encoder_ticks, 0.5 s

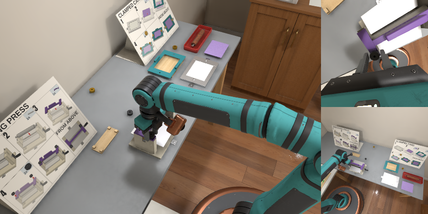R joints 4 -14 117 0 77 -168, 505 -30 925, 0 1 -100, -28 -96 -1, 34. Camera 176 519 1795, 31 -59 -75, -89 -46 -1
2093,1886,3379,2052,2924,141,34

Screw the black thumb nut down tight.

2094,1886,3380,2051,2924,202,0
